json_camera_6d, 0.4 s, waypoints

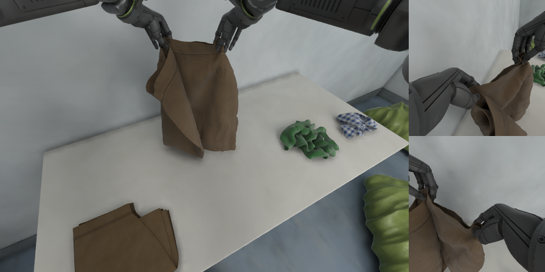R 39 -249 519, -38 64 67, -10 -75 66, 0, tips 13 40 101, 19 49 106, 2 46 105, -10 41 102, -23 43 92. L -103 -249 518, 37 67 65, -21 74 -64, 0, tips 10 -42 100, 19 -49 105, 3 -52 106, -10 -46 103, -23 -46 92. Base. Head 0 49. Camera 1504, 0 -66 -75
{"right": {"position": [0.039, -0.249, 0.519], "rotation": [-0.921, -0.180, -0.345, -0.101, -0.745, 0.659], "gripper": 0.000, "thumb": [0.013, 0.040, 0.101], "index": [0.019, 0.049, 0.106], "middle": [0.002, 0.046, 0.105], "ring": [-0.010, 0.041, 0.102], "little": [-0.023, 0.043, 0.092]}, "left": {"position": [-0.103, -0.249, 0.518], "rotation": [0.907, -0.097, -0.410, -0.210, 0.739, -0.640], "gripper": 0.000, "thumb": [0.010, -0.042, 0.100], "index": [0.019, -0.049, 0.105], "middle": [0.003, -0.052, 0.106], "ring": [-0.010, -0.046, 0.103], "little": [-0.023, -0.046, 0.092]}, "base": [0.000, 0.000, 0.000], "head": [0.000, 0.850]}

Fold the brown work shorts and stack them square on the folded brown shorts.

{"right": {"position": [0.039, -0.249, 0.518], "rotation": [-0.921, -0.180, -0.345, -0.101, -0.745, 0.659], "gripper": 0.000, "thumb": [0.019, 0.070, 0.080], "index": [0.016, 0.024, 0.093], "middle": [0.004, 0.036, 0.099], "ring": [-0.010, 0.041, 0.102], "little": [-0.023, 0.043, 0.092]}, "left": {"position": [-0.103, -0.249, 0.517], "rotation": [0.907, -0.097, -0.410, -0.210, 0.739, -0.640], "gripper": 0.000, "thumb": [0.018, -0.069, 0.081], "index": [0.017, -0.028, 0.094], "middle": [0.004, -0.038, 0.099], "ring": [-0.010, -0.044, 0.102], "little": [-0.023, -0.046, 0.092]}, "base": [0.000, 0.000, 0.000], "head": [0.000, 0.851]}
